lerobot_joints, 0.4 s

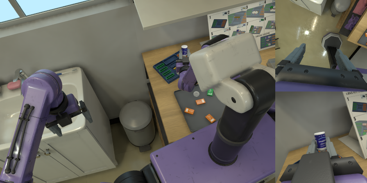R joints 108 -10 5 91 -115 -90 -166, 661 -256 928, 89 -45 -3, -45 -89 0, 31. L joints 159 80 60 120 9 -158 -67, 340 341 1205, 0 0 -100, 0 -100 0, 94. Torso joints 768. Base. Camera -71 197 1827, 56 -12 -82, -39 -91 -14
{"right_j1.pos": 108.3, "right_j2.pos": -9.6, "right_j3.pos": 5.0, "right_j4.pos": 90.6, "right_j5.pos": -114.5, "right_j6.pos": -90.0, "right_j7.pos": -165.7, "right_grip.pos": 33, "left_j1.pos": 158.6, "left_j2.pos": 79.7, "left_j3.pos": 60.1, "left_j4.pos": 119.8, "left_j5.pos": 9.2, "left_j6.pos": -158.3, "left_j7.pos": -66.7, "left_grip.pos": 100, "t1.pos": 768.1, "forward.pos": 0.0, "left.pos": 0.0, "turn_left.pos": 0.0}

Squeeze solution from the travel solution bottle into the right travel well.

{"right_j1.pos": 108.3, "right_j2.pos": -9.6, "right_j3.pos": 5.0, "right_j4.pos": 90.6, "right_j5.pos": -114.5, "right_j6.pos": -90.0, "right_j7.pos": -165.7, "right_grip.pos": 1, "left_j1.pos": 158.6, "left_j2.pos": 79.7, "left_j3.pos": 60.1, "left_j4.pos": 119.8, "left_j5.pos": 9.2, "left_j6.pos": -158.3, "left_j7.pos": -66.7, "left_grip.pos": 100, "t1.pos": 768.2, "forward.pos": 0.0, "left.pos": 0.0, "turn_left.pos": 0.0}
